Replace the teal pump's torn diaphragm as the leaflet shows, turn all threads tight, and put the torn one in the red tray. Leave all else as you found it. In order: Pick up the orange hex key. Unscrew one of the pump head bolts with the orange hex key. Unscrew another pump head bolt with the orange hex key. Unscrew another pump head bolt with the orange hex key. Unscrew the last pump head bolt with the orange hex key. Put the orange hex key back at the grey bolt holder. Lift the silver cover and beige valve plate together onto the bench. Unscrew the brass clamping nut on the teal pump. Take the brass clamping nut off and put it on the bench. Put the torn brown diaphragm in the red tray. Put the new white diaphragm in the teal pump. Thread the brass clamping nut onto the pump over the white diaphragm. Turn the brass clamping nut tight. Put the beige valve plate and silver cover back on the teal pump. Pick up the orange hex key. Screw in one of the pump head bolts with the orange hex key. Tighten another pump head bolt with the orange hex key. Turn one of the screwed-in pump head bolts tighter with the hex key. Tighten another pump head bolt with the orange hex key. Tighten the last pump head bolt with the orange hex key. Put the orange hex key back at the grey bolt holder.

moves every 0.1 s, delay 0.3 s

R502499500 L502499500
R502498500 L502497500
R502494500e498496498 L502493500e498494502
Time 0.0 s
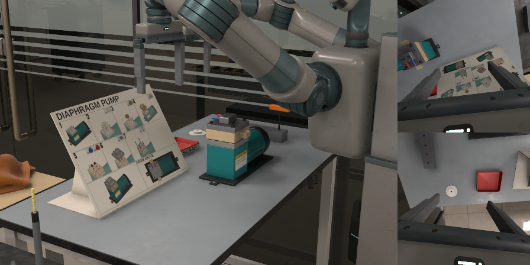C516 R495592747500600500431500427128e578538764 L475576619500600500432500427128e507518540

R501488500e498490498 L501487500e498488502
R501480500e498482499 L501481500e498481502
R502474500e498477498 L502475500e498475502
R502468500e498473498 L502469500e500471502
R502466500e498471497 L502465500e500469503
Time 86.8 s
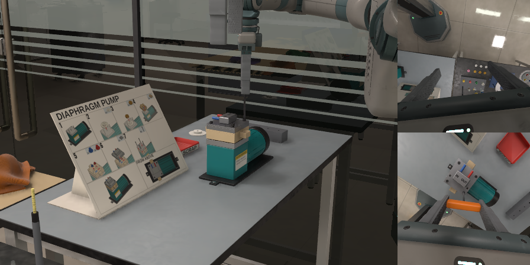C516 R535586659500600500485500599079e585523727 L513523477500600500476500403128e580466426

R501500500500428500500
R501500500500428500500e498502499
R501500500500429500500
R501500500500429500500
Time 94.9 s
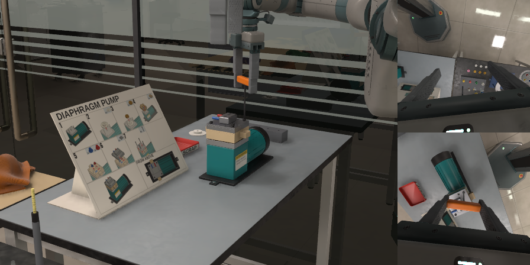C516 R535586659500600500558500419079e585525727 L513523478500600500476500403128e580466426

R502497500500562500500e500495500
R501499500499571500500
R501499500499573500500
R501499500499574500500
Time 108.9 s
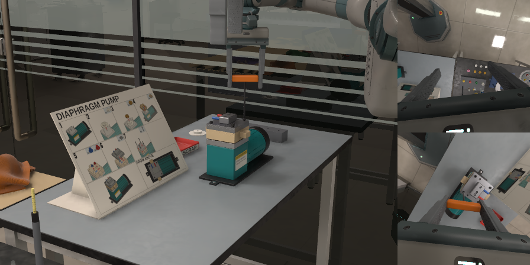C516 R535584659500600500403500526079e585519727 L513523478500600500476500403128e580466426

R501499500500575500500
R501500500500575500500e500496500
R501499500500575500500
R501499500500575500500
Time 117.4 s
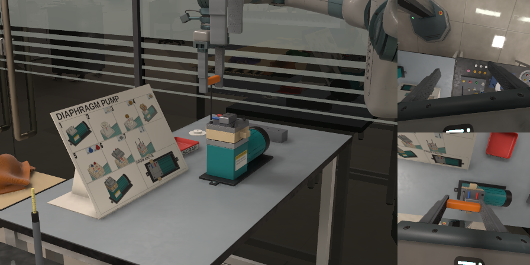C516 R510584653500600500568500573079e566514716 L513523477500600500476500403128e580466426

R501499500500550500500
hold
hold
hold
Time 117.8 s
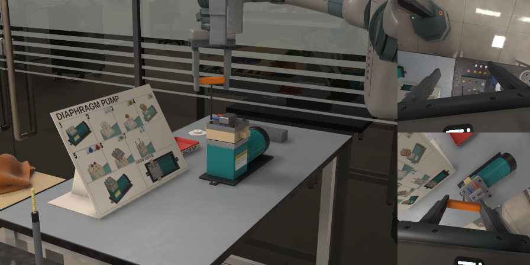C516 R510584653500600500600500509079e567513716 L513523477500600500476500403128e580466426

R501499501500501500500
hold
hold
R502500500
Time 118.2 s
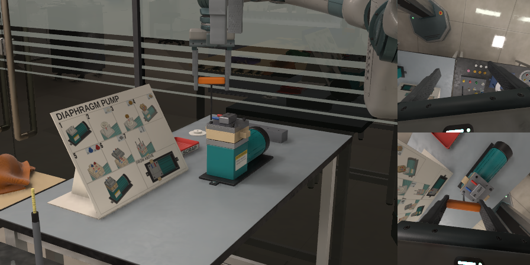C516 R510584653500600500600500499079e567512716 L513523477500600500476500403128e580466426

R502502500
R502505500
R501507501
R501506501
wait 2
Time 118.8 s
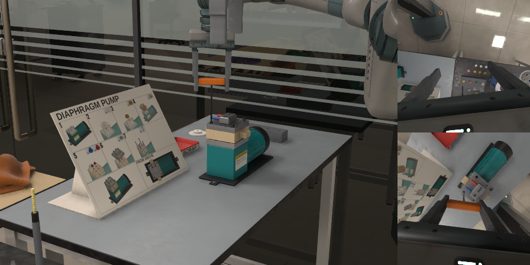C516 R510585653500600500600500499079e566513716 L513523477500600500476500403128e580466426

hold
R501500500500477500500
R501500500500454500500
R501500500500435500500e499503500
R501500501500428501500
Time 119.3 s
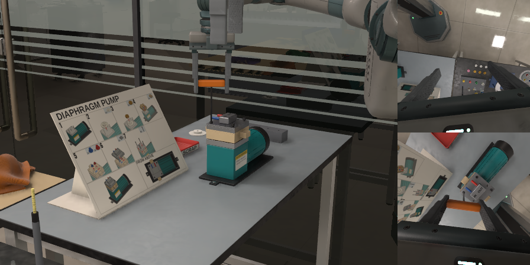C516 R510586653500600500600500500079e566514716 L513523477500600500476500403128e580466426

R501500501500425501500
R501500501500424501500
R501500500500424500500e499503500
R501500500500424500500
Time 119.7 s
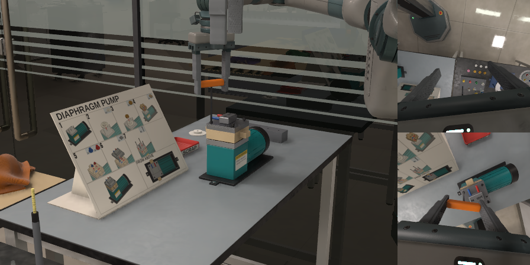C516 R510586653500600500579500562079e566515716 L513523477500600500476500403128e580466426

R501500500500425500500
R501500500500425500500
R501500500500425500500e499504500
R501500501500424500500
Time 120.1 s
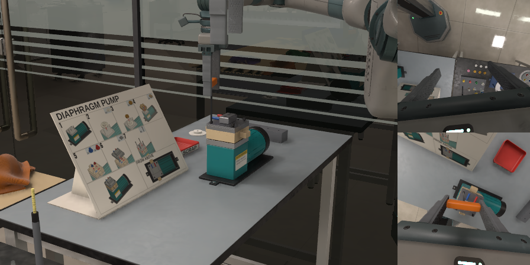C516 R510586653500600500507500600079e566516716 L513523477500600500476500403128e580466426

R501500501500424500500
R501500501500424500500e500502500
R501500500500424500500
R501500500500424500500
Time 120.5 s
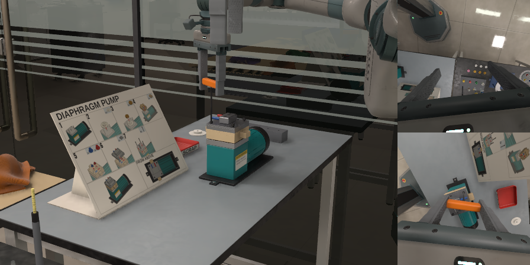C516 R510586653500600500431500572079e566517716 L513523477500600500476500403128e580466426

R501500500500424500500
R502500501500425500500e499504500
R502500501500425500500
R502500501500425500500
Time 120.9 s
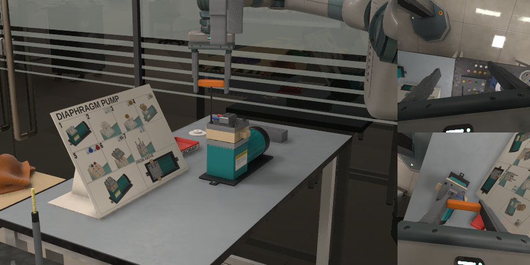C516 R510586653500600500400500497079e566518716 L513523477500600500476500403128e580467426

R501500501500424500500e499501499
R501500500500424500500
R501500501500424500500
R501500500500424500500
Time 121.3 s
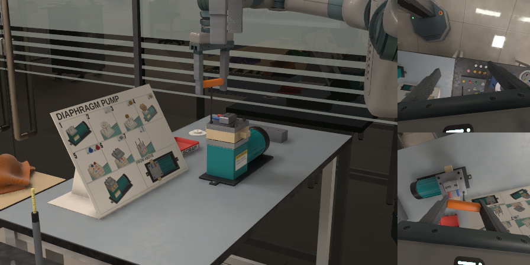C516 R510586653500600500435500424079e566519716 L513523477500600500476500403128e580466426

R502500501500424500500e499504500
R502499500500428500500
R502497500500448501500
R501494500500474500500
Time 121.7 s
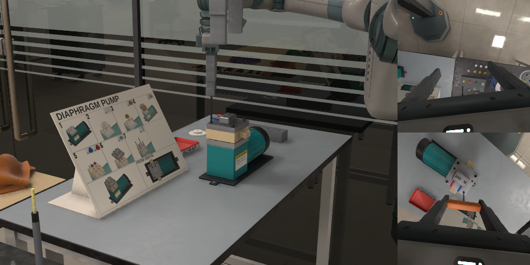C516 R510586653500600500513500401079e566520716 L513523477500600500476500403128e580467426

R501493500500511500500
R501493500500541500500e498495498
R502496500500562500500e499495499
R502499500500571500500e499496499
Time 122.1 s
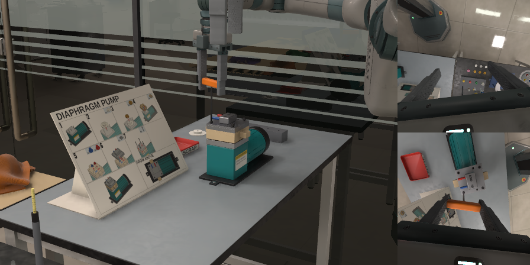C516 R510585653500600500561500421079e566520716 L513523477500600500476500403128e580466426

R501499501500573500500
R501500501500574500500
R501499500500574500500e499497499
R501499500499574500500
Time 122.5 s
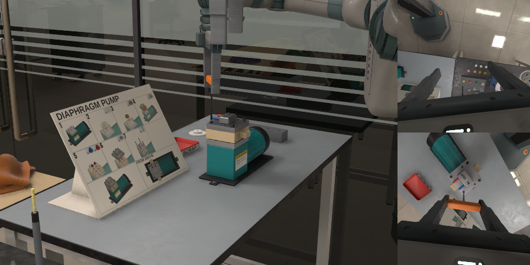C516 R510584653500600500502500400079e566519716 L513523477500600500476500403128e580466426

R501499500499574500500
R501499500499575500500e500494499
R501499501500575500500
R501499501500575500500
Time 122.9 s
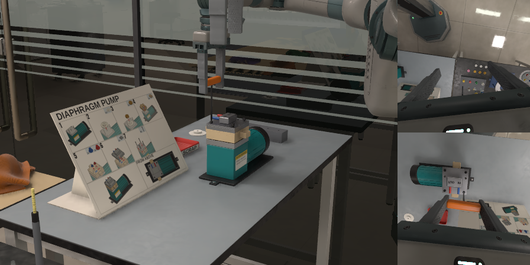C516 R510584653500600500429500430079e566518716 L513523477500600500476500403128e580466426

R501498500500574500500
R501499500500574500500
R501499501500574500500e499497499
R501500501500575500500
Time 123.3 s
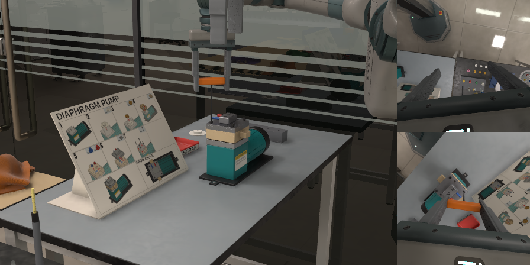C516 R510584653500600500400500505079e566516716 L513523477500600500476500403128e580466426

R502499501500575500500
R502499500500575500500e500494499
R502499500500575501500
R501499500500575500500
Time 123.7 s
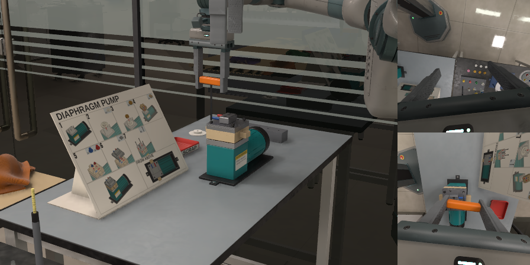C516 R509584653500600500435500576079e566515716 L513523477500600500476500403128e580466426

R501499501500574500500
R501499501500574500500
R501499501500574500500e499495499
R502499500500575500500
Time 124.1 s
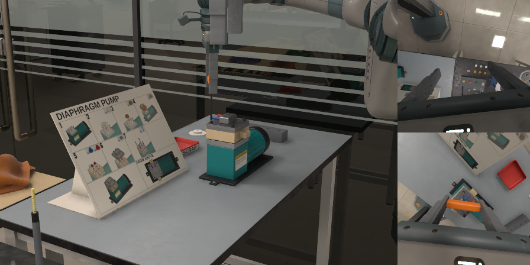C516 R510584653500600500512500599079e567514716 L513523477500600500476500403128e580467426

R502499500500575500500
R502500500500571500500
R501501501500552500500e498498498
R501503501
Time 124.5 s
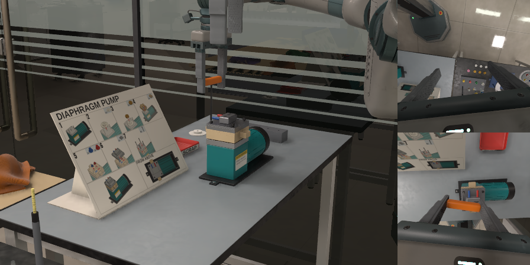C516 R510584653500600500581500559079e567512716 L513523477500600500476500403128e580466426

R501504501500512500500
R501504500
hold
hold
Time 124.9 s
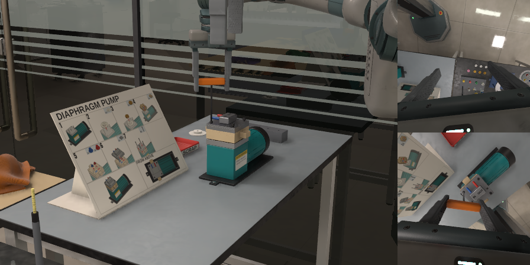C516 R510585653500600500600500508079e567512716 L513523477500600500476500403128e580466426

hold
R501500501500477500500
R501500501500454500500
R501500501500435500500e499504500
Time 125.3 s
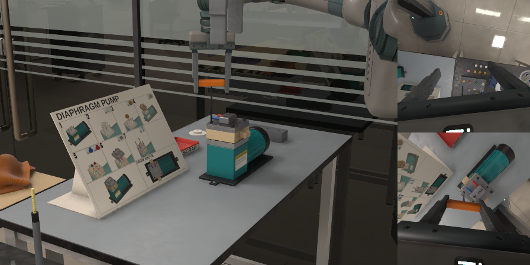C516 R510586653500600500600500506079e566512716 L513523477500600500476500403128e580466426

R501500501500429500500
R501500501500427501500
R501500501500426501500e500502500
R501500500500425501500
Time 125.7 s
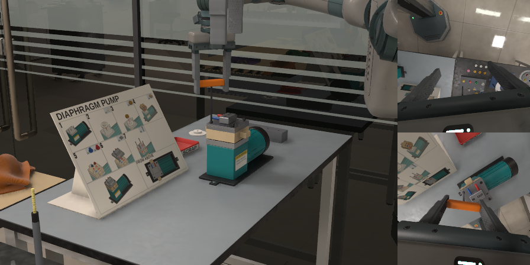C516 R510586653500600500586500551079e566513716 L513523477500600500476500403128e580466426

R501500500500425500500
R501500500500425500500
R501500500500425500500
R501500500500425500500e499504500
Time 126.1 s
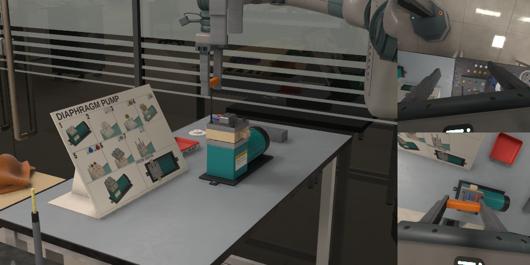C516 R510586653500600500522500598079e566514716 L513523477500600500476500403128e580466426

R501500500500425500500
R502500501500425500500
R502500501500426500500e500502500
R502500501500426500500
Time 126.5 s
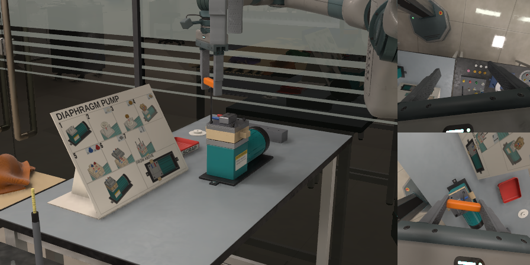C516 R510586653500600500443500582079e566516716 L513523477500600500476500403128e580466426

R501500501500426500500
R501500500500425500500
R501500500500425500500e499503500
R501500500500425500500
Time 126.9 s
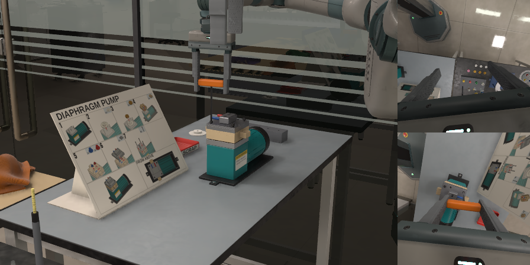C516 R510586653500600500401500515079e566517716 L513523477500600500476500403128e580467426

R501500500500425500500
R501500500500425500500
R501500501500425500500e499504500
R502500501500425500500
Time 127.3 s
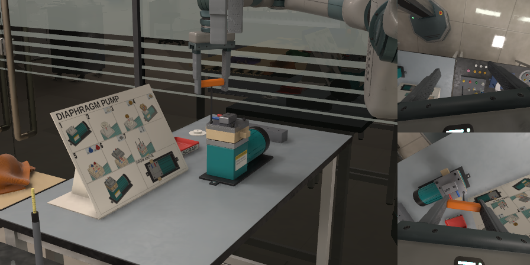C516 R510586653500600500422500437079e566518716 L513523477500600500476500403128e580466426

R502500501500426500500
R502500501500426500500
R501499500500429500500e499501499
R501497500500448500500
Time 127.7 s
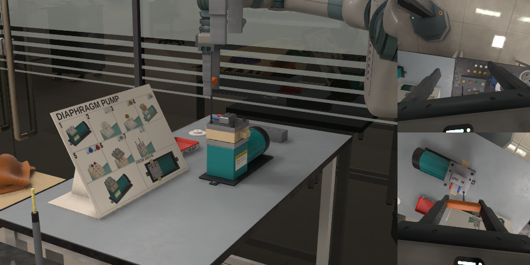C516 R510586653500600500494500400079e566519717 L513523477500600500476500403128e580466426

R501494500500474500500
R502493500500511501500
R502494500500541500500
R502497500500562500500
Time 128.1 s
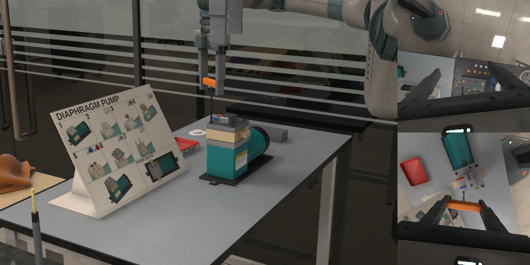C516 R510586653500600500560500420079e566519716 L513523477500600500476500403128e580467426

R501499500500571500500e499495499
R500499500500573500500
R501499500500574500500
R501499501500574500500
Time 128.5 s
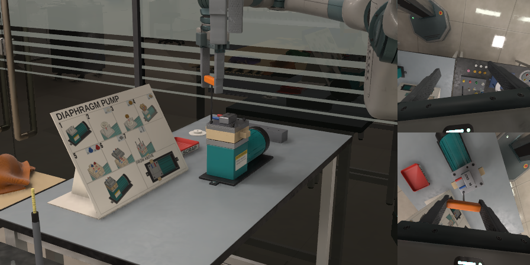C516 R510584653500600500523500403079e566518716 L513523477500600500476500403128e580467426

R502499501500575500500
R501499501500575500500e500495500
R501499500499575500500
R501499500499574501500
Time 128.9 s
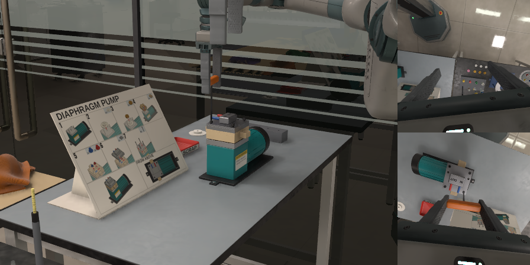C516 R510584653500600500445500417079e566517716 L513523477500600500476500403128e580467426

R501499500500574500500
R501499501500574500500
R501499501500575500500e499496499
R501499501500575500500
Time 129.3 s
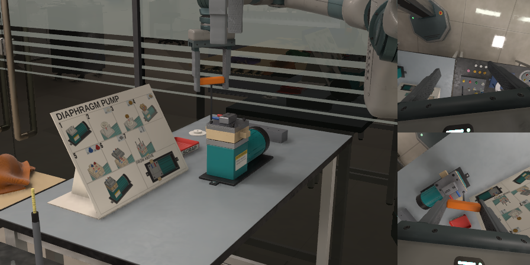C516 R510584653500600500401500484079e566516716 L513523477500600500476500403128e580466426

R502499500500575501500
R502499500500574501500e500494499
R502499500500574500500
R501499501500575500500
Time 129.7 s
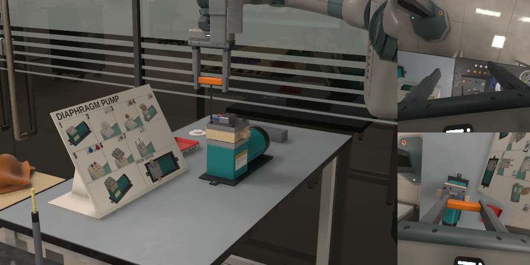C516 R509584653500600500421500561079e566514716 L513523477500600500476500403128e580466426

R501499501500575500500
R501499501500575500500e499496499
R501499500500574500500
R501499500500574500500
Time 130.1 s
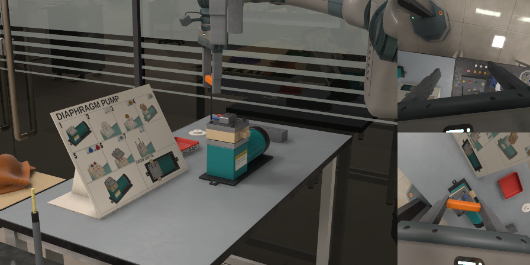C516 R510584653500600500491500600079e566513716 L513523477500600500476500403128e580466426

R502499500500575500500e500494499
R502499501500575500500
R502499501500571500500
R502501501500552500500
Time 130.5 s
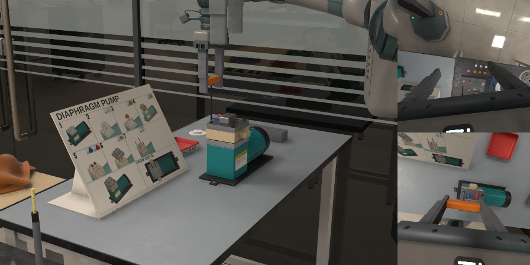C516 R510584653500600500567500574079e566512716 L513523477500600500476500403128e580466426

R501503500
R501504500
R501504500
R501503500500501500500
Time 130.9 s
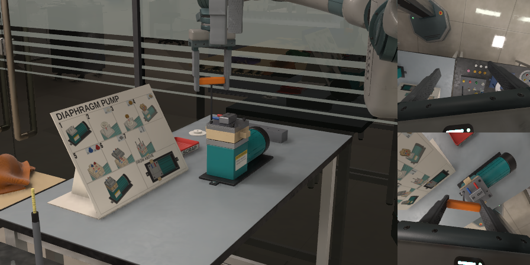C516 R510584653500600500599500512079e567511716 L513523477500600500476500403128e580466426

hold
hold
hold
R501500501500478500500e500499500
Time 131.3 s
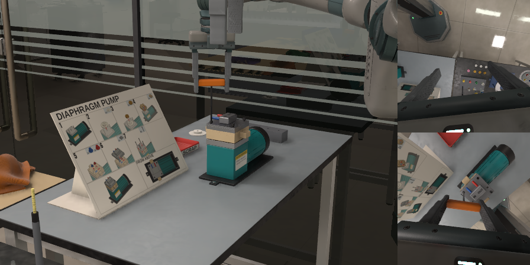C516 R510586653500600500600500507079e566511716 L513523477500600500476500403128e580466426

R501500501500455500500
R501500501500435500500
R501500501500428500500
R501500501500426500500e500504501
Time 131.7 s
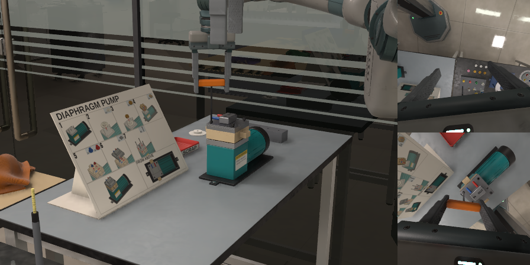C516 R510586653500600500597500524079e566511716 L513523477500600500476500403128e580466426

R501500501500426500500
R502500501500426500500
R501500501500426500500
R501500501500425500500e500505501
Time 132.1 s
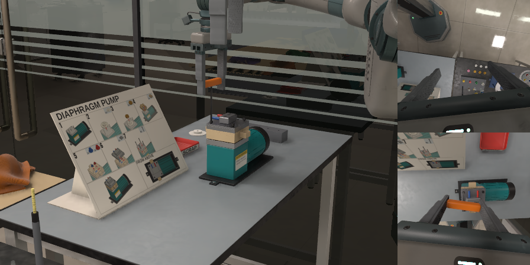C516 R510586653500600500550500586079e566512716 L513523477500600500476500403128e580466426

R501500501500425500500
R502500501500425500500
R502500500500426500500e499503500
R501500500500426500500
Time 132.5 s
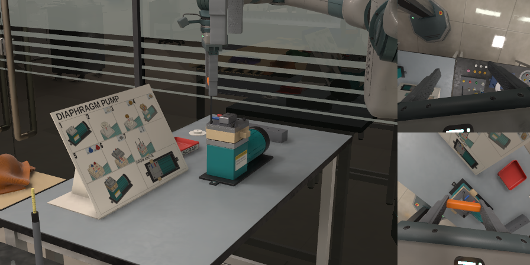C516 R510586653500600500471500596079e566514716 L513523477500600500476500403128e580466426

R501500500500425500500
R501500501500425500500
R501500501500425500500e499505500
R501500501500426500500
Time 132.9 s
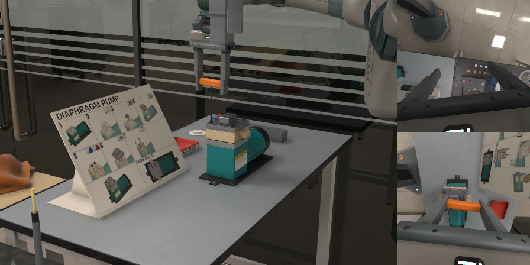C516 R510586653500600500410500544079e566515716 L513523477500600500476500403128e580466426

R501500500500426500500
R501500500500425500500e499503500
R501500500500425500500
R502500501500425500500
